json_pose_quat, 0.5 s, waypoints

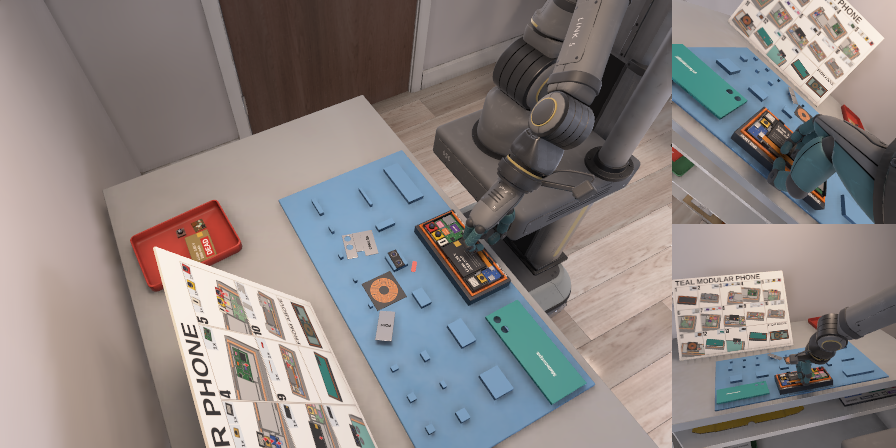R 318 236 854, 0 12 -99, 100 0 0, 3, tips 15 28 90, 15 50 92, 6 36 62. Base. Camera 684 509 1490, -23 -54 -81, -89 45 -4
{"arm": {"position": [0.318, 0.236, 0.854], "rotation": [0.044, -0.705, -0.707, -0.043], "gripper": 0.003, "thumb": [0.015, 0.028, 0.090], "index": [0.015, 0.050, 0.092], "middle": [0.006, 0.036, 0.062]}, "base": [0.000, 0.000, 0.000]}

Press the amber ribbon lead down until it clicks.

{"arm": {"position": [0.325, 0.258, 0.873], "index": [0.015, 0.051, 0.092]}}
